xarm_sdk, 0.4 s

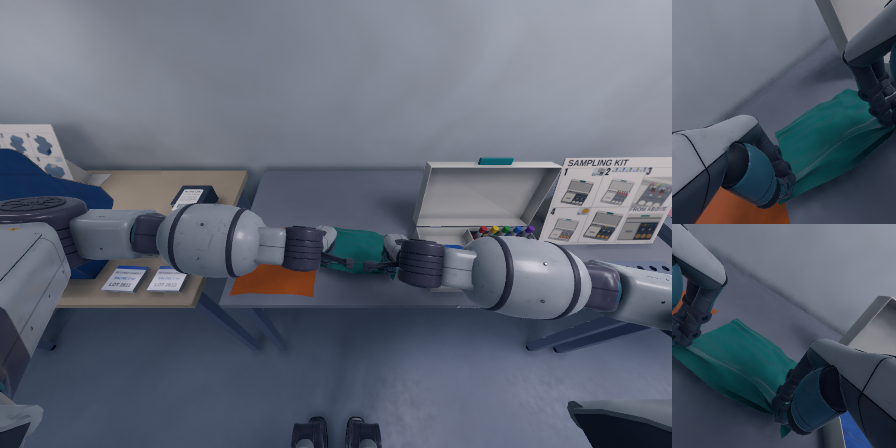R 472 -158 66, -1 0 -100, 99 -12 -1, 0, tips 21 47 154, 32 60 154, 5 60 154. L 501 29 66, -1 0 -100, -99 16 1, 0, tips 21 -50 153, 31 -60 154, 6 -61 155. Base. Head 0 50. Camera 135 0 671, 64 0 -77, 0 -100 0
right.set_servo_cartesian([472.4, -158.3, 66.5, -179.5, 0.3, 83.1])
right.set_gripper_position(0)
right.move_thumb(21.3, 47.4, 153.6)
right.move_index(31.6, 60.0, 154.1)
right.move_middle(5.4, 59.8, 153.9)
left.set_servo_cartesian([500.5, 29.1, 66.2, 179.6, -0.2, -99.0])
left.set_gripper_position(0)
left.move_thumb(20.9, -50.5, 153.2)
left.move_index(31.3, -60.1, 154.2)
left.move_middle(5.6, -60.9, 154.7)
base.move(0.0, 0.0, 0.0)
head.move(0.0, 50.0)

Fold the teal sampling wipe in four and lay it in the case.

right.set_servo_cartesian([476.9, -160.8, 113.2, -177.0, 0.3, 85.9])
right.move_thumb(25.3, 78.8, 140.2)
right.move_index(28.0, 41.3, 145.0)
right.move_middle(6.7, 50.8, 148.9)
left.set_servo_cartesian([498.7, 26.9, 114.7, 176.8, 0.1, -97.2])
left.set_gripper_position(4)
left.move_thumb(24.7, -79.6, 140.5)
left.move_index(28.0, -40.5, 144.9)
left.move_middle(6.8, -50.7, 149.1)
base.move(0.1, 0.1, 0.0)
head.move(-0.1, 50.0)
